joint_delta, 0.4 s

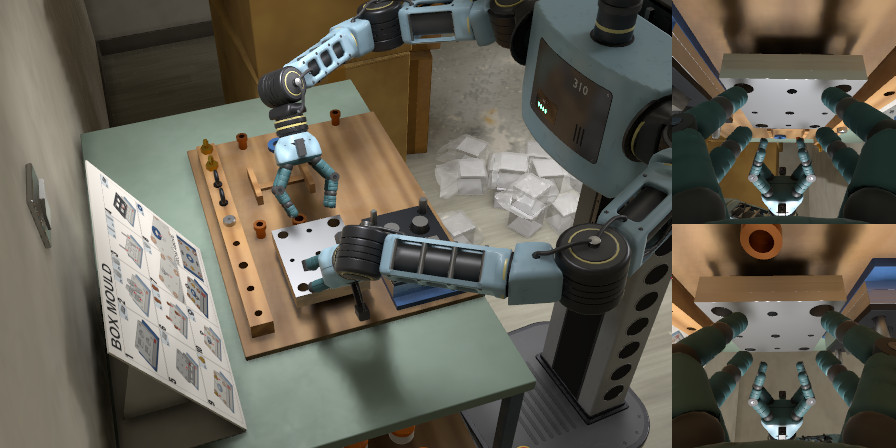R joints 69 49 -69 86 -72 70 33, 542 -144 105, 4 62 -78, -100 8 1, 55, tips 18 -35 131, 19 36 131, -19 36 131, -19 -36 131. L joints 85 29 -91 70 -59 65 26, 560 31 106, -6 -62 -79, 100 -9 -1, 56, tips 19 36 131, 19 -36 131, -19 -36 131, -19 36 131. Torso joints 724. Base. Camera 872 857 1037, -26 -68 -68, -92 38 -4

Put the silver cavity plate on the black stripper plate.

R501482497465492500485501t500500500i500500500 L493484499473496495489501t500500500i500500500m500500500r500500500 B500500500
